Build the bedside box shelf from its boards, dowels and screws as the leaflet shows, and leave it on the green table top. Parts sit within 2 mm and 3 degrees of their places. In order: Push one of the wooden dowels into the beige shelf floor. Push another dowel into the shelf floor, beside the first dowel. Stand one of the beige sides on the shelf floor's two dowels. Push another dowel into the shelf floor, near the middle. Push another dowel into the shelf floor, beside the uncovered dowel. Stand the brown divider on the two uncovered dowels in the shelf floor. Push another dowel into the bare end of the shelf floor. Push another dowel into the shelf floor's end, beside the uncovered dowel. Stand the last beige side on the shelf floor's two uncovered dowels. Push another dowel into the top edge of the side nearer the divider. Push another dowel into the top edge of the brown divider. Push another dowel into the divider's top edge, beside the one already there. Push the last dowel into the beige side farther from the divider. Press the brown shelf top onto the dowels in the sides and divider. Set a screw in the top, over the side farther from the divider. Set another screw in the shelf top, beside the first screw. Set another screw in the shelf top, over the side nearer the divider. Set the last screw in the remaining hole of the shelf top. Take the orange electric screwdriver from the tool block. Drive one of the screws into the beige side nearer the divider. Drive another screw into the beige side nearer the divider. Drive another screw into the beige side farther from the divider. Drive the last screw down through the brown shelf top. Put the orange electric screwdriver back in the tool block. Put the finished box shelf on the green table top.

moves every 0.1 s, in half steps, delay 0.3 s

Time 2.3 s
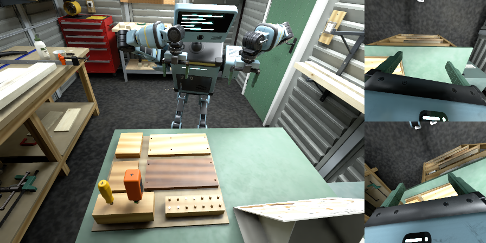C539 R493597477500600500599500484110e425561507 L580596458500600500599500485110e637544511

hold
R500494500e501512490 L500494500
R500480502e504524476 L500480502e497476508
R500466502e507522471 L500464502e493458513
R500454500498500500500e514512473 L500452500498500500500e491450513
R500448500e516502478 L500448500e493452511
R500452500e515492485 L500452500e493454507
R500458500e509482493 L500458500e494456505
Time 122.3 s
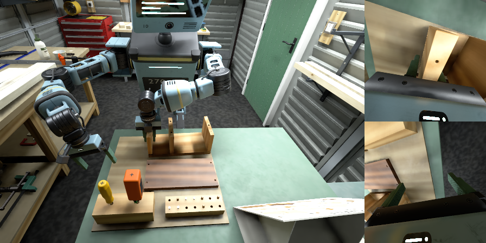C539 R424636358526597501404526494110e370583423 L465646402498600498599502511030e539574418

L506548497496500496500e496508500
L505548493489500495500
L505546491490500497500
L504548498500500498500
L505548506510500499500
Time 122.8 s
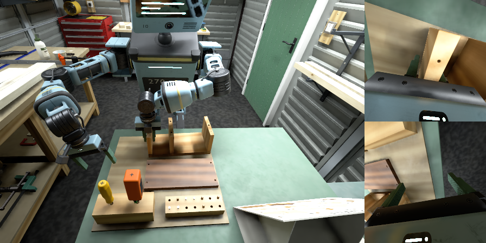C539 R423636358526597501404526494110e370583423 L465646402499600499599501512030e539573418

L503548510516500499500
L503546512516500499500
L503546506506500499500
L504548498496500496500
L505548493490500497500
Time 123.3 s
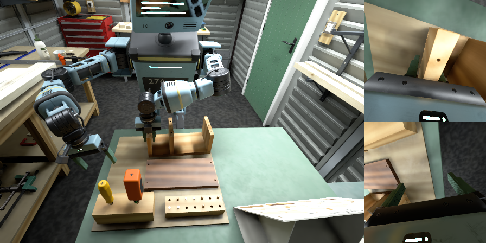C539 R424636358526597501404526494110e370583423 L465646402499600502599501512030e539574418

L505546491490500497500
L506548499498500496500
L505548508510500499500
L503548512516500501500
L503546512516500499500
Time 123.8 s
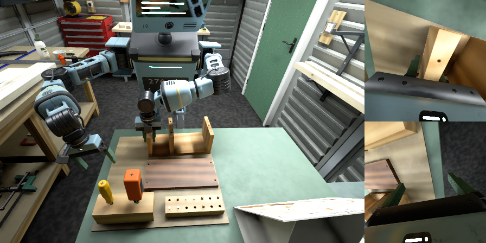C539 R424636358526597501404526494110e370583423 L465646401499600496599502512030e539572418

L505546506506502497500
L504548498496502496500
L505548493490500497500
L505546491488500497500
L504548498498500496500
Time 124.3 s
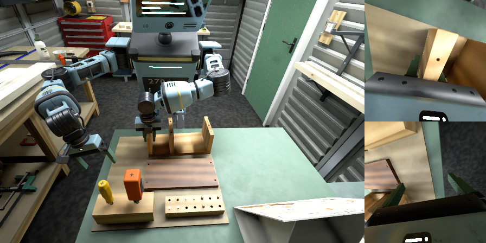C539 R424636358526597501404526494110e370583423 L465647402498600501599501512030e539574418

L503548508512500499500
L503548512516500501500
L503546512516500499500
L507546505506500497500
L506548497494500499500
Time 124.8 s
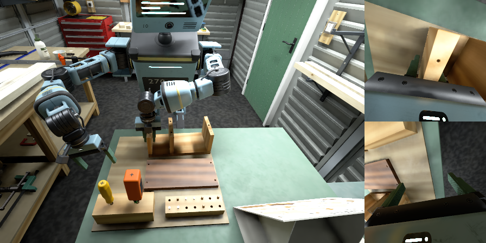C539 R424636358526597501404526494110e370583423 L465647402498600500599502511030e539574418

L507548493490500497500
L507546491490500497500
L508548499498500498500
L507548507510500499500
L505548512516500501500
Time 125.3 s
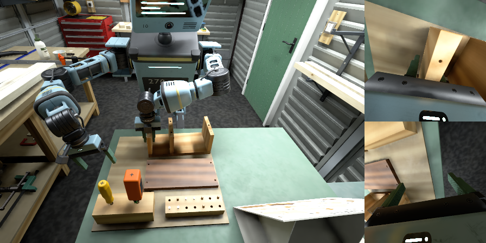C539 R423636358526597501404526494110e370583423 L464647402499600497599501511030e538573418

L505546514514500501500
L507548507506500499500
L508548499496500498500
L508548495490500497500e498506500
L507546493488500497500
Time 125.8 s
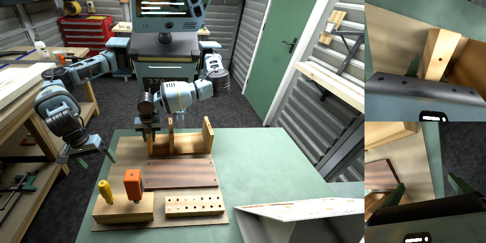C539 R423636358526597501404526494110e370583423 L464647403499600503599501512030e538575418

L506548499498500498500
L505548508510500499500
L505548506
hold
L504546504502500500500
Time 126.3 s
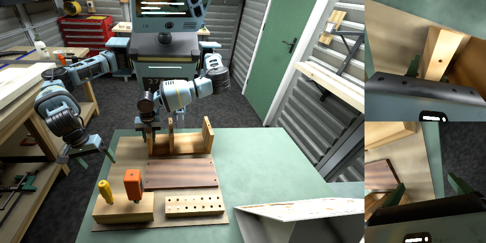C539 R423636358526597501404526494110e370583423 L465647402499600497599501511030e538572418

hold
L504546502
L506548499498500496500
L506548495492500497500
L505548493490500497500
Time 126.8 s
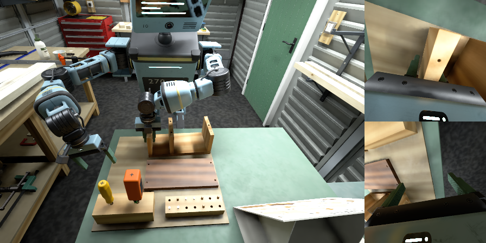C539 R424636358526597501404526494110e370583423 L465647402498600500599502512030e539573418

L507548493490502499500
L506550501500502498500
L507550507510500499500
L507548511514500501500
L507548513514500501500
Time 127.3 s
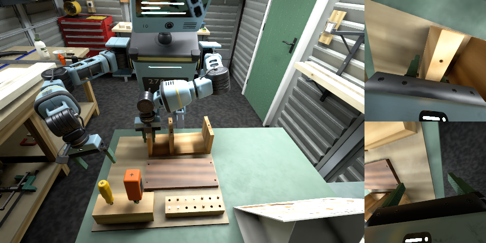C539 R423636358526597501404526494110e370583423 L464647401499600496599502511030e538572418

L507548507506500499500
L508550499498500498500
L508548501500500498500
L508548503502500500500
hold
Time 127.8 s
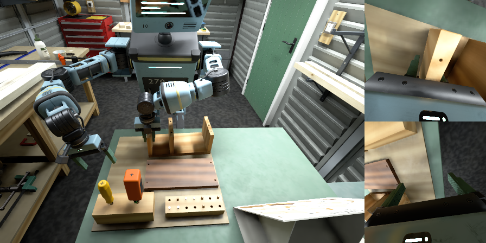C539 R423636358526597501404526494110e370583423 L464647402499600501599501511030e538574418

hold
L508524501
L508496501
L506452501
L502404500e515444507
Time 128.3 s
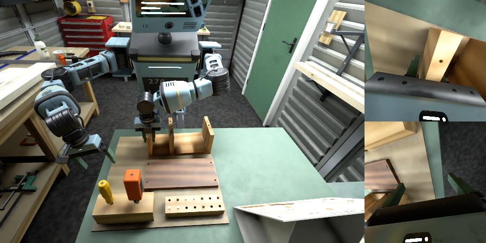C539 R423636358526597501404526494110e370583423 L464647402499600500599501511030e538573418

L502384498e509434509
L505390486498500500489e507440511
L523430448490500499500
L544476410484502497500
L554502389480502498500
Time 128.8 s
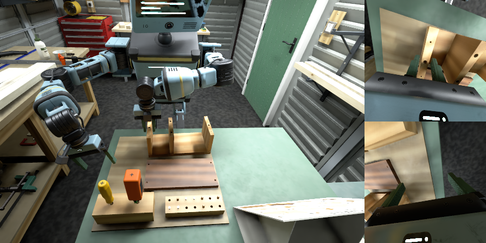C539 R423636358526597501404526494110e370582423 L466627402499600500599501511030e540564419

L554512385478502498500
L552518387478502498500
L552522387478504498500
L552532387478504498500
L550542391478502498500
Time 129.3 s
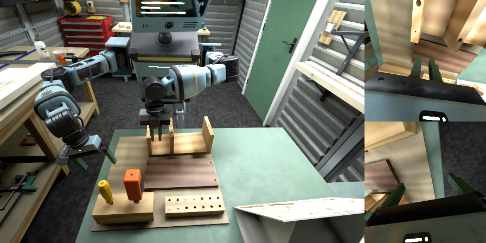C539 R424636358526597501404526494110e370582423 L478622376501599483600501510019e546560420

L550548393478502498500
L547548395478502500500
L545548401480502500500
L540544412482502498500
L527540439486502499500
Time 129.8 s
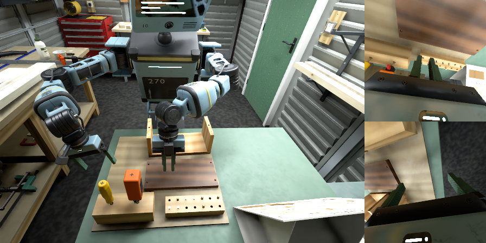C539 R423636358526597501404526494110e370582423 L493632346503593465600500507019e547568419

L511536467490502499500
L505522486
hold
hold
hold
